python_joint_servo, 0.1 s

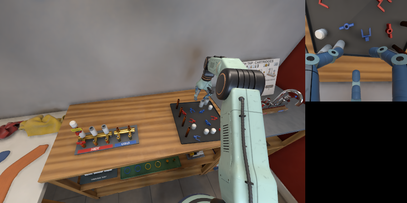R joints 22 50 57 3 68 -84, 601 -246 987, 0 1 -100, 50 87 1, 57, tips 0 -36 146, 31 18 146, -32 18 146. Torso joints 306. Base. Head -11 45. Camera 50 195 1561, 69 -13 -71, -18 -98 0
arm.servo_j([0.391, 0.880, 0.988, 0.049, 1.191, -1.460])
arm.gripper.move(0.057)
arm.move_thumb(0.000, -0.036, 0.146)
arm.move_index(0.031, 0.018, 0.146)
arm.move_middle(-0.032, 0.018, 0.146)
torso.move(0.306)
base.move(0.000, 0.000, 0.000)
head.move(-0.184, 0.787)

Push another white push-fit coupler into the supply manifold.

arm.servo_j([0.438, 0.990, 0.820, 0.046, 1.248, -1.503])
